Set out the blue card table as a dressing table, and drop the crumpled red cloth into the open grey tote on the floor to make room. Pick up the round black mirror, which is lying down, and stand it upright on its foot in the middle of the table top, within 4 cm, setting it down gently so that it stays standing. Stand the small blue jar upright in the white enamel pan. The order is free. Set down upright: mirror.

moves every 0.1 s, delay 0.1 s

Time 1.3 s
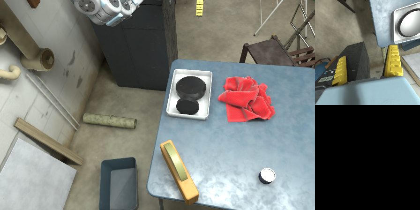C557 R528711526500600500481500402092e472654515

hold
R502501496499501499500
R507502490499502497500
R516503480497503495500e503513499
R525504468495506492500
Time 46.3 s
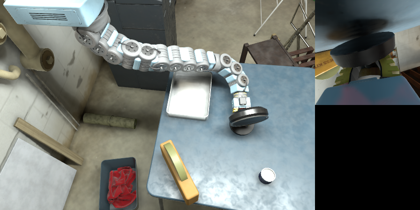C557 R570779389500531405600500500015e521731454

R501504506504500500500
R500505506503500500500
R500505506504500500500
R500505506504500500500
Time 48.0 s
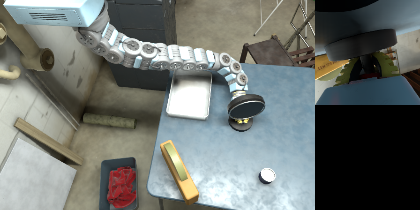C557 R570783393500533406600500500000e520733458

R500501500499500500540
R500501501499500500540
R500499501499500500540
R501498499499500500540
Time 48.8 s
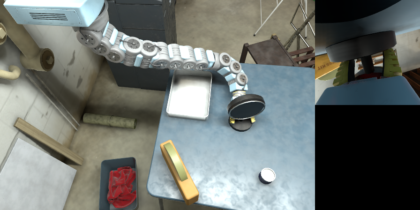C557 R570783393500532405600500500083e521734459

hold
hold
R500499502
R500497508
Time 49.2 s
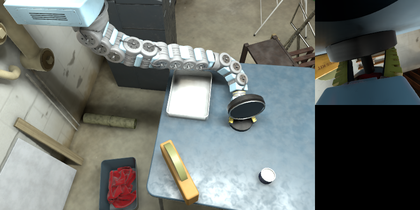C557 R570783393500532405600500500085e521734459

R500494518
R501491529e497495517
R501488537e497495523
R500487540e497492526
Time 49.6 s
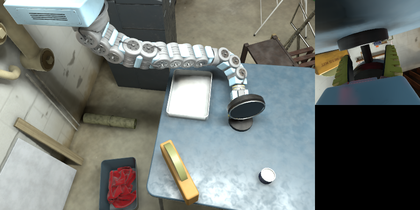C557 R570780403500532405600500500085e520732463

R500486539e499492528
R500486540e500492530
R500486540e501491531
R501485538500500500500e501489528
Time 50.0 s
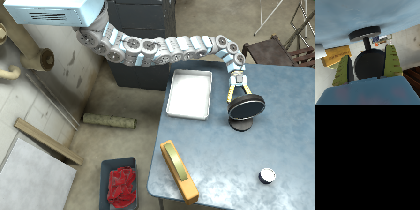C557 R570774421500532405600500500085e519729475

R504481530501499500500e501485519
R506475517502498501500e502479506
R510467503503497501500e502473492
R514462492504496501500e500472483
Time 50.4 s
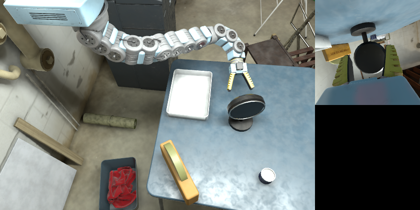C557 R572764432503535406600501503085e519722483

R515459485505496501503e501469477
R516456483506495501500e502464474
R518453481506494501500e501464474
R518453480506494500500
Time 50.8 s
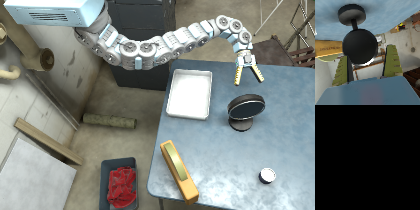C557 R579745426509542410599502511088e519707474

R517456481506494500500
R515461479506494501500
R513465477505494501503
R510471475505494501500e498482474
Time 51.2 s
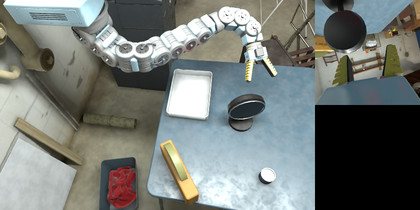C557 R586726418517551415598501520088e519692463

R507477474505493500500e493487472
R505483471505493500500e492492470
R504489468505493500500e491497470
R502495468505493500500e491507472
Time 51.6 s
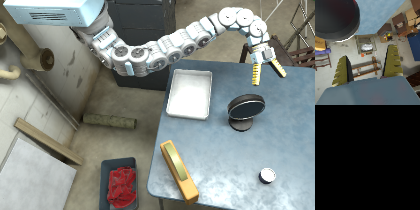C557 R590717405524557422595500530091e518686451

R498501466505494500500e491520479
R495508465505494499500e489524479
R495511465504494499500e488521479
R493514464503494499500e489523482
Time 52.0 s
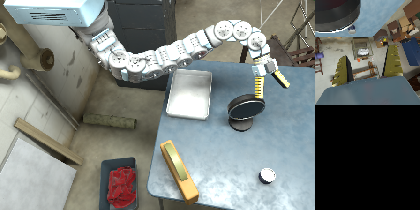C557 R589718390532563429592497539091e514692440

R492519464503494499500e490528485
R490522462503494499500e494531486
R489526458503494500500e492531483
R488527456503494499500
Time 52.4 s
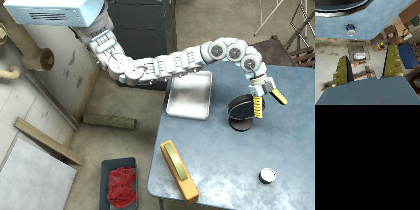C557 R585727374538567436588494547091e510703432

R488527455504493498500
R488528456504493499500
R489528457504492499500
R490530461503492499500
